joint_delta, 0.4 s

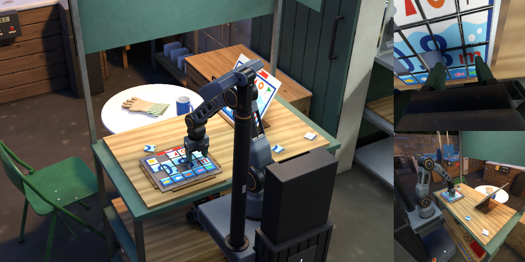R joints -11 15 124 0 40 12, 416 71 77, 0 -1 -100, -1 -100 1, 62. Torso joints 493. Base. Camera -1122 898 1419, 72 -39 -57, -48 -88 -1

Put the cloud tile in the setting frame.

R668452528504522284500 B500500500
